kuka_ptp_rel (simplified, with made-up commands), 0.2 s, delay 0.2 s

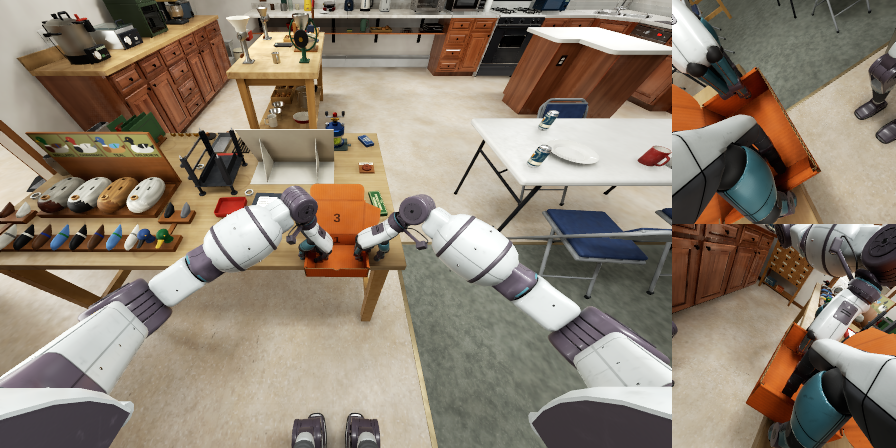R joints 38 41 -44 105 77 -71 -51, 536 -114 856, 0 0 -100, 0 100 0, 21, tips 22 29 154, 22 87 155, 9 54 93. L joints 46 32 -54 103 54 -90 -36, 545 96 841, 1 44 -90, -1 90 44, 12, tips 22 -39 152, 22 -89 155, 8 -54 88. Torso joints 558. Base. Head 0 50. Camera 120 1 1534, 64 0 -77, 0 -100 0

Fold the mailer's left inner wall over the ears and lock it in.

R: PTP_REL {A1 0.00, A2 -0.05, A3 -0.02, A4 -0.02, A5 -0.03, A6 0.02, A7 0.01}
R: GRIP(21.7)
L: GRIP(0.0)
L: SET_thumb({thumb_x 0.1, thumb_y -2.3, thumb_z -0.9})
L: SET_index({index_x 0.0, index_y 1.1, index_z 0.0})
